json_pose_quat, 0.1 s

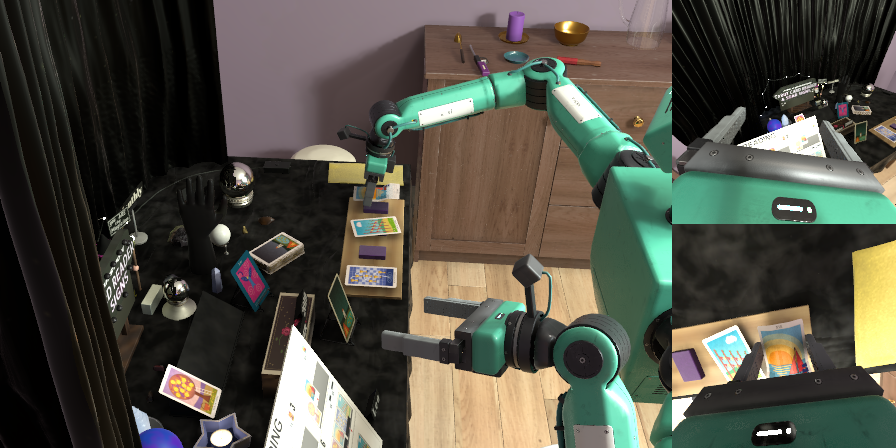R 579 -571 805, 17 0 -99, -1 -100 0, 61. L 492 336 1215, 90 -38 -22, -43 -86 -28, 110. Base. Camera 532 1035 1857, 6 -81 -58, -100 -8 0
{"right": {"position": [0.579, -0.571, 0.805], "rotation": [0.001, 0.996, -0.003, 0.085], "gripper": 0.061}, "left": {"position": [0.492, 0.336, 1.215], "rotation": [0.032, 0.734, -0.265, 0.624], "gripper": 0.110}, "base": [0.000, 0.000, 0.000]}

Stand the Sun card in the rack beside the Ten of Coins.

{"right": {"position": [0.582, -0.565, 0.808], "rotation": [-0.001, 0.996, -0.003, 0.087]}, "left": {"rotation": [0.032, 0.734, -0.265, 0.625]}}
